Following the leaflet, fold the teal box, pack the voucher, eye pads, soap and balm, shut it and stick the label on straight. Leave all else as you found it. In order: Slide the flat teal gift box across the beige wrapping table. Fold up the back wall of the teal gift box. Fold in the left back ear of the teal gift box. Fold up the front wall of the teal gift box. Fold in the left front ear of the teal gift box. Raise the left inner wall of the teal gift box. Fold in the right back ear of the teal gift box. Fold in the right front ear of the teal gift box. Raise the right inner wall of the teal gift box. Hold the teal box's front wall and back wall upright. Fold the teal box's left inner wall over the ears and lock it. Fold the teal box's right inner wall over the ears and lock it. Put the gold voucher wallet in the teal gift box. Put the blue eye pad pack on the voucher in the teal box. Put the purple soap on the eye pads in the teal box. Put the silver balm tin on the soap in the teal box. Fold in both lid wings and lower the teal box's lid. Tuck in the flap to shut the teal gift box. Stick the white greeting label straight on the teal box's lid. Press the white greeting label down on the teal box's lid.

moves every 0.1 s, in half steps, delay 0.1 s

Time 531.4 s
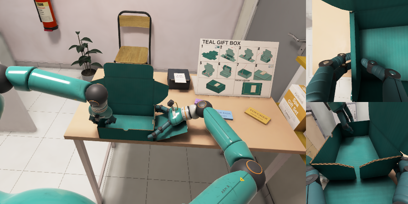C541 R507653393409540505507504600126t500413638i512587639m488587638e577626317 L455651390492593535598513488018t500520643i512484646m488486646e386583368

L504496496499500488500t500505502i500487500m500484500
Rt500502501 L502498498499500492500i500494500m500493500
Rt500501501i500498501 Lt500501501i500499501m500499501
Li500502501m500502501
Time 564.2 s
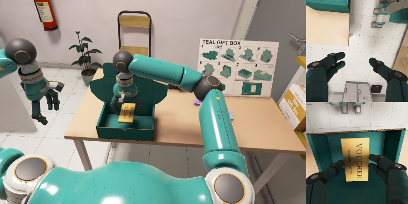C541 R481641392498600500400498503055t500462646i512534647m488534646e554596376 L417618367500600500499500400054t500536646i512465647m488465647e361587325

R500574504e508534504
R500562500
R502548500
R500536500t500504500i500497500
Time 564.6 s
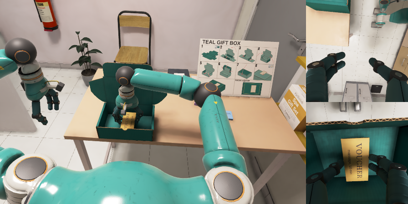C541 R481656393498600500400498503055t500462646i512534647m488534646e555603377 L417618367500600500499500400054t500536646i512465647m488465647e361587325

R500518500t500501500i500499500m500499500
R500504500t500499500i500501500m500501500
R500498500t500498500i500502500m500502500
Rt500496500i500504500m500504500
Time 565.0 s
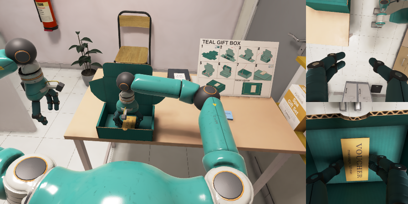C541 R481659393499600500400499503057t500461646i512535647m488535646e555604377 L417618367500600500499500400054t500536646i512465647m488465647e361587325

Rt500495500i500505500m500505500
Rt500493500i500510500m500510500
Rt500495500i500508500
hold
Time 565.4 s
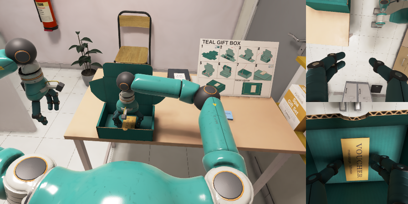C541 R481659393498600500400498503072t500454646i512543647m488543647e555604377 L417618367500600500499500400054t500536646i512465647m488465647e361587325

hold
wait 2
R500498500
hold
hold
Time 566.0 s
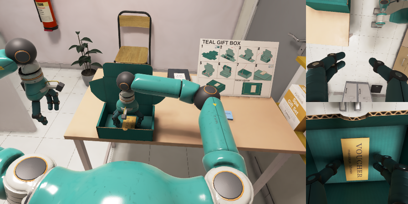C541 R481658393498600500400498503075t500454646i512545647m488545646e555604377 L417618367500600500499500400054t500536646i512465647m488465647e361587325

hold
R500482500
R500460500
R500440500
R506430498500502500500t500503500i500497500m500497500
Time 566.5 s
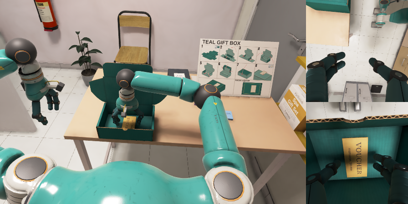C541 R481653393498600500400498503075t500454646i512545647m488545646e555600377 L417618367500600500499500400054t500536646i512465647m488465647e361587325

R532430495502516500500t500504500
R564440494506532500500t500503500e558460488
R590458493510544500500t500503500i500498500m500497500e585462480
R604474491510552500500t500501500i500499500m500499500
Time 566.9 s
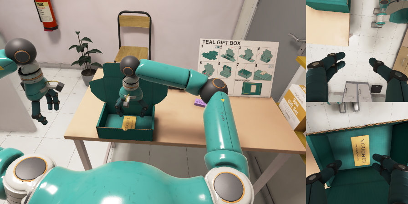C541 R490639393498600504402498519069t500457646i512543647m488543646e567592374 L417618367500600500499500400054t500536646i512465647m488465647e361587325

R608488491508554500500t500499500
R608492491508554500500t500499500
R610494493510556502500
R610494497508558502500
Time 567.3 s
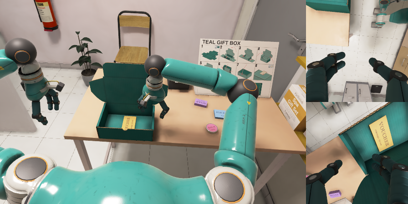C541 R514636391501599512417494556069t500457646i512542647m488542646e589590366 L417618367500600500499500400054t500536646i512465647m488465647e361587325

R610494503506560502500e580492446
R608492509504562500500e572488444
R605494519500558502500
R605498531496552502500
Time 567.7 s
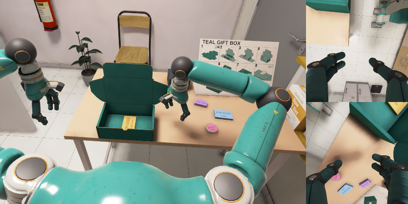C541 R538634392505599515451490586069t500457646i512542647m488542646e605589354 L417618367500600500499500400054t500536646i512465647m488465647e361587325

R605506539494544502500
R603510543496538504500
R601514543496532506500
R601518543496528506500
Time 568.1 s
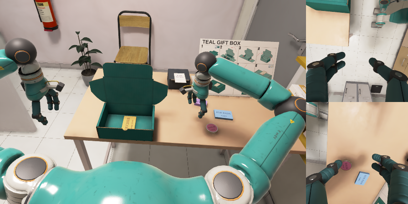C541 R560635401506599509481492598069t500457646i512542647m488542646e613592346 L417618367500600500499500400054t500536646i512465647m488465647e361587325

R599520543496526504500e521506475
R599520541496524504500
R597520541496522506500
R593522539496520506500
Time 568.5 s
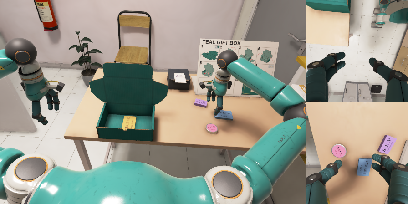C541 R582640410503600504500496600069t500457646i512542647m488542646e617594342 L417618367500600500499500400054t500536646i512465647m488465647e361587325

R575520532498516504500
R553516524498512502500
R530508511
R510502502
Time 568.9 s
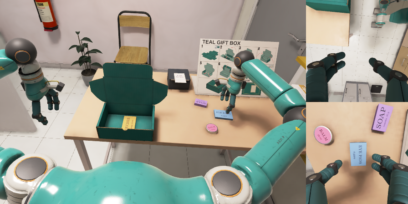C541 R597644416500600501512499599069t500457646i512542647m488542646e616596343 L417618367500600500500500400054t500536646i512465647m488465647e361587325

hold
hold
hold
R498528502t500498500i500502500m500503500
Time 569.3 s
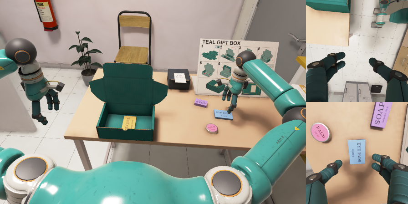C541 R597644416500600501512499599069t500457646i512542647m488542646e617596343 L417618367500600500499500400054t500536646i512465647m488465647e361587325

R498556502500502500500
R498568502t500498500m500502500
R498560500e504512496
R498548500
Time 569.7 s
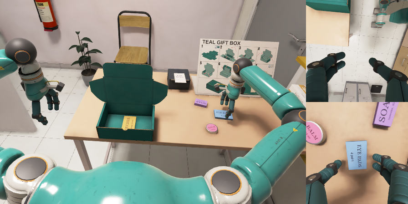C541 R597655416500600501512499599072t500455646i512544647m488544646e617600343 L417618367500600500499500400054t500536646i512465647m488465647e361587325

R500534500
R500520500
hold
R500512500
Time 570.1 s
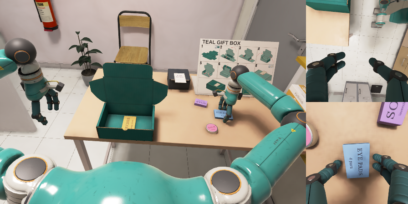C541 R597660416500600501512499599072t500455645i512544647m488544646e617601343 L417618367500600500499500400054t500536646i512465647m488465647e361587325

hold
Ri500501500
R500506500
R500500500t500504500i500496500m500496500
Rt500505500i500495500m500495500
Rm500495500
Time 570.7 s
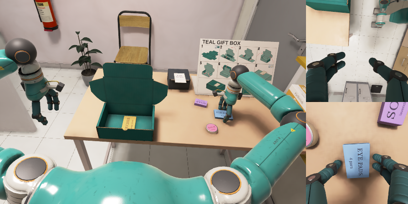C541 R597660416500600501512499599068t500457645i512541647m488542646e617601343 L417618367500600500499500400054t500536646i512465647m488465647e361587325

R500500500t500505500i500495500m500495500
Rt500505500i500495500m500495500
Rt500505500i500495500m500495500
Rt500505500i500495500m500495500
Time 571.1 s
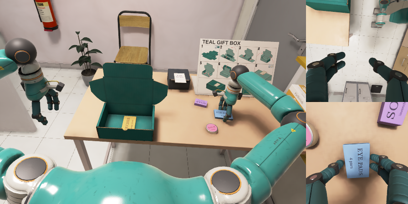C541 R597660416500600501512499599058t500462645i512536647m488536646e617601343 L417618367500600500499500400054t500536646i512465647m488465647e361587325

Rt500505500i500495500m500495500
Rt500505500i500495500m500495500
Rt500502500i500499500m500499500
Rt500505499i500497499m500498499
hold
Ri500496499m500496499
Rm500496500
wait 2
R500494500
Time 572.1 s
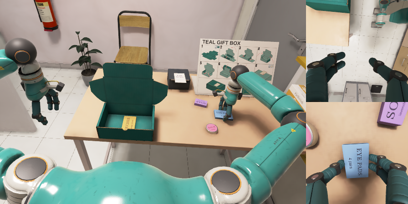C541 R597660416500600501512499599053t500464645i512533646m488533646e617601343 L417618367500600500499500400054t500536646i512465647m488465647e361587325

R500482500
R500458500
R496438498502498500500
R468438485506490502500
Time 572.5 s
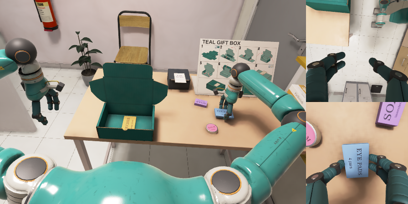C541 R597654416500600502512498599053t500464645i512533646m488533647e617598343 L417618367500600500499500400054t500536646i512465647m488465647e361587325

R437452470508482502500
R417462462510476500500
R407466459510472500500e504480486
R401468459508468500500
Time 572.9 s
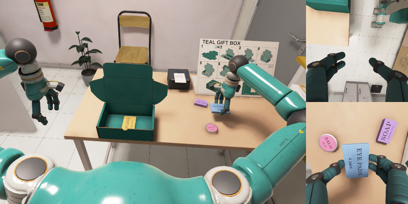C541 R583643410499600508498492600053t500464645i512533646m488533647e619594339 L417618367500600500499500400054t500536646i512465647m488465647e361587325

R399474461506464498500
R397478463504462498500
R397480465504460498500
R397484465502456496500e465488541
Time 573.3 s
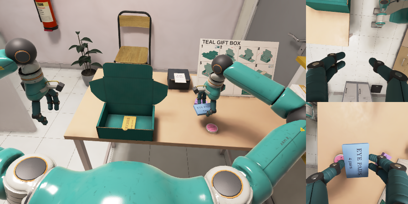C541 R560637402497599513471487595053t500464645i512533646m488533647e615593344 L417618367500600500499500400054t500536646i512465647m488465647e361587325

R395488467500454494500
R393490469498454494500
R393492471498454494500
R395492473498452494500
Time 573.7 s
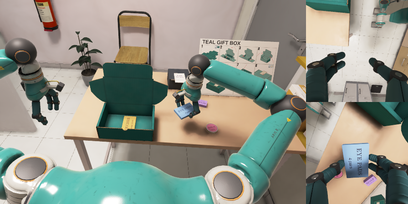C541 R537635394498599512440489579053t500464645i512533646m488533647e603591356 L417618367500600500499500400054t500536646i512465647m488465647e361587325

R393494475496450496500e422488554
R393494477494450496500
R393494481494450494500
R390496487496450494500
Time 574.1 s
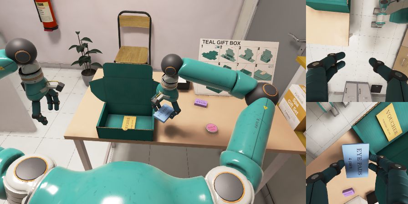C541 R514633389498600508415494552053t500464645i512533646m488533647e585589367 L417618367500600500500500400054t500536646i512465647m488465647e361587325

R390494493494450496500
R394494501492454498500
R400494511494460498500e397496519
R421498518496466498500e416494510
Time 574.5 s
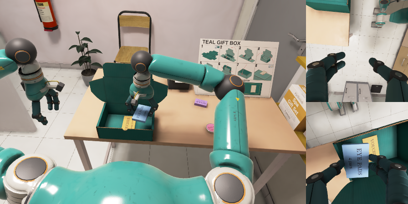C541 R491632387499600502402499519053t500464645i512533646m488533647e561589374 L417618367500600500499500400054t500536646i512465647m488465647e361587325

R445500520496474498500
R474502513
R492500506500496502500
hold
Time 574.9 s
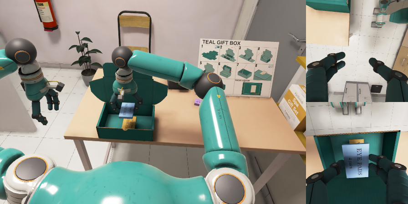C541 R481632391500600500400500504053t500464645i512533646m488533647e553589375 L417618367500600500499500400054t500536646i512465647m488465647e361587325

hold
R502524504
R502550508500500502500
R502568508
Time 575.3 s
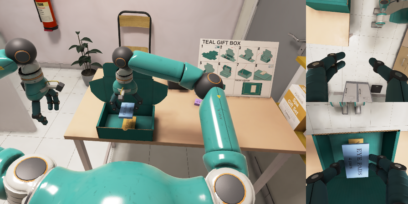C541 R481636391499600500400499503053t500464645i512533646m488533647e554592375 L417618367500600500499500400054t500536646i512465647m488465647e361587325

R500572506500500502500
R500566504
R500554502
R500542500e502516502
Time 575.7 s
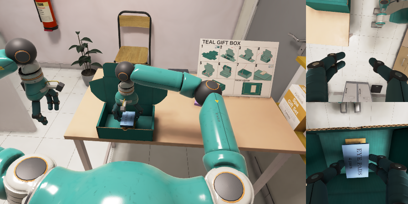C541 R481650392498600500400498503053t500464645i512533646m488533647e555600377 L417618367500600500499500400054t500536646i512465647m488465647e361587325

R500530500t500504500i500498500m500497500
R500516500t500501500i500499500m500499500
R500504500t500499500i500501500m500501500
Rt500498500i500502500m500502500
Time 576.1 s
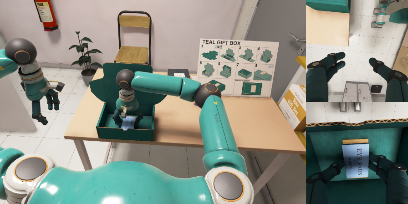C541 R481656392498600500400498503053t500464645i512534647m488534647e556602377 L417618367500600500499500400054t500536646i512465647m488465647e361587325

R500496500t500497500i500504500m500504500
Rt500496500i500505500m500505500
Rt500493500i500509500m500509500
Rt500494500
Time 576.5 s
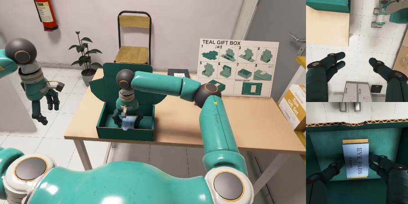C541 R481655392498600500400498503061t500460645i512538647m488538647e556602377 L417618367500600500499500400054t500536646i512465647m488465647e361587325

hold
hold
R500486500
R500470500
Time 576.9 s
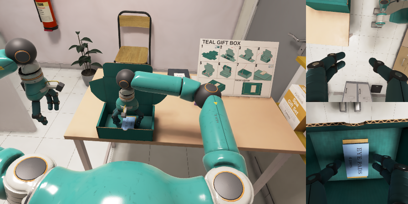C541 R481655392498600500400498503072t500455645i512544647m488544647e556601377 L417618367500600500499500400054t500536646i512465647m488465647e361587325

R500454500
R506446500502496500500t500504500i500496500m500496500
R534444499508472498500t500505500i500495500m500495500
R568450498516448496500t500505500i500495500m500495500
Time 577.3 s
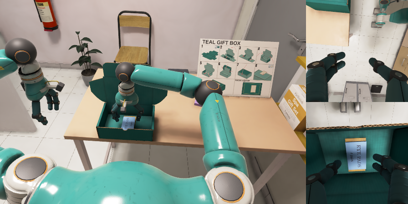C541 R482645392498600501400498499069t500457645i512543647m488542647e558596376 L417618367500600500499500400054t500536646i512465647m488465647e361587325

R596458503520442495500t500502500i500498500m500499500e593474481
R612470509520444493500t500505500i500496500m500497500e607478471
R616480515516450492500t500502500i500499500m500499500
R615488521510458490500t500505500i500496500m500496500
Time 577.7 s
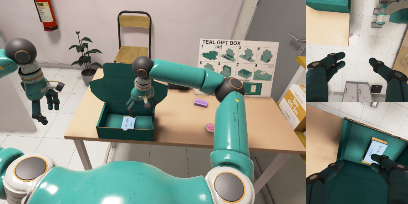C541 R503637394498599515409505459060t500462645i512538647m488539647e580592370 L417618367500600500499500400054t500536646i512465647m488465647e361587325

R615496529502464490500t500499500i500499500m500499500
R613502537498466490500i500501500
R611510545494470490500i500501500
R609512551490474492500
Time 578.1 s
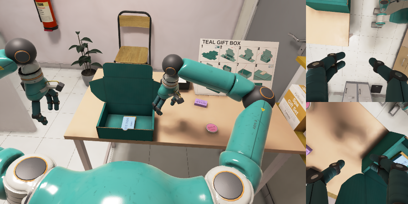C541 R528636401500599517424511436059t500462645i512537647m488537647e597595361 L417618367500600500499500400054t500536646i512465647m488465647e361587325

R604516557488476492500e535506475
R602518561486476494500
R598518567486474496500
R594518573486470498500
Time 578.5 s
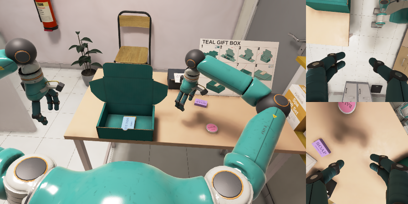C541 R551640414502600507437507422059t500461645i512538647m488537647e603597358 L417618367500600500500500400054t500536646i512465647m488465647e361587325

R586514578488466498500
R576512582490464500500
R558508574496468502500
R540508555498474502500
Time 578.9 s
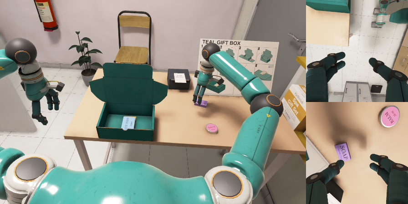C541 R569643430500600498458499409059t500461645i512538647m488537647e596599364 L417618367500600500500500400054t500536646i512465647m488465647e361587325

R519504531500484500500
hold
R498498502
hold
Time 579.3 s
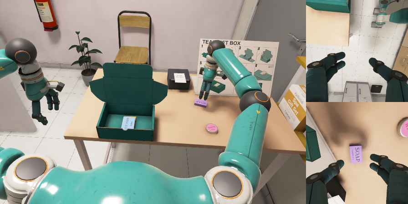C541 R572644436499600498467498406059t500461645i512538647m488537647e592600366 L417618367500600500499500400054t500536646i512465647m488465647e361587325

hold
hold
R500500502
hold
R498500502
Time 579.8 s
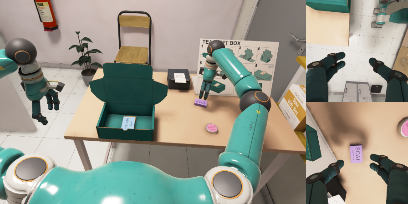C541 R573644436499600498467498406059t500461645i512538647m488537647e592600366 L417618367500600500499500400054t500536646i512465647m488465647e361587325

hold
hold
hold
R498528502
R496556504500498500500
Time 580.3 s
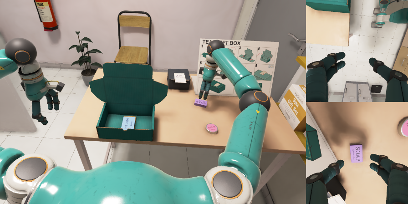C541 R572644436499600498467498406059t500461645i512538647m488537647e592601366 L417618367500600500499500400054t500536646i512465647m488465647e361587325

R498568504e508528496
R498560502e506522498
R500548500e506520496
R500536500e504516498
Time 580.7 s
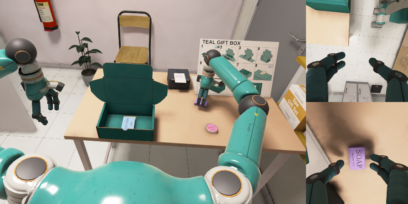C541 R572657437500600498468498405059t500461645i512538647m488537647e593606366 L417618367500600500499500400054t500536646i512465647m488465647e361587325

R500520500
R500510500
hold
Rm500501500
R500508500
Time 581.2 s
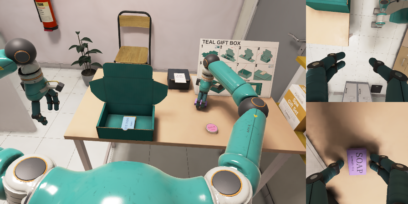C541 R572660437499600498468498405059t500461645i512538646m488537646e593607366 L417618367500600500499500400054t500536646i512465647m488465647e361587325

R500502500
R500496500t500504500i500496500m500496500
R500494500t500505500i500495500m500495500
Rt500505500i500495500
Rt500505500i500495500m500495500
Rt500505500i500495500m500495500
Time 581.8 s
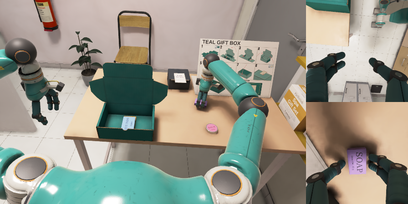C541 R572659437500600498468498405051t500466645i512533646m488533646e593606366 L417618367500600500499500400054t500536646i512465647m488465647e361587325

Rt500505500i500495500m500495500
Rt500505500i500495500m500495500
Rt500505500i500495500m500495500
Rt500505500i500495500m500495500
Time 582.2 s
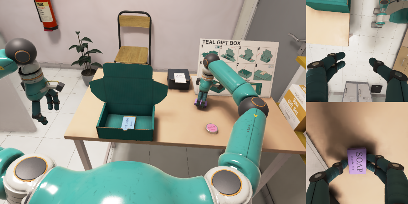C541 R572659437500600498468498405039t500472646i512527647m488527646e593606366 L417618367500600500499500400054t500536646i512465647m488465647e361587325

Rt500501500i500499500m500499500
Rt500504498i500497499m500497499
hold
Rt500506499i500496499m500496499
hold
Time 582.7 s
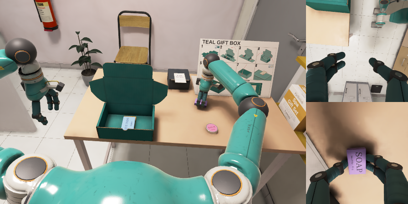C541 R572659437500600498468498405038t500472645i512527647m488527646e593606366 L417618367500600500499500400054t500536646i512465647m488465647e361587325

hold
hold
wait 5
R500494498
R500484498
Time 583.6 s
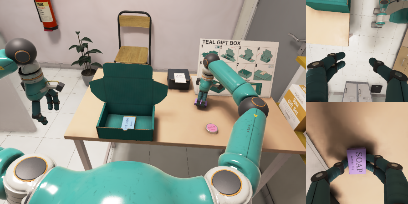C541 R572659437500600498468498405037t500473646i512527647m488527646e594606366 L417618367500600500499500400054t500536646i512465647m488465647e361587325

R500458500
R498436498500504500500
R483430479500516502500
R465436457502530502500
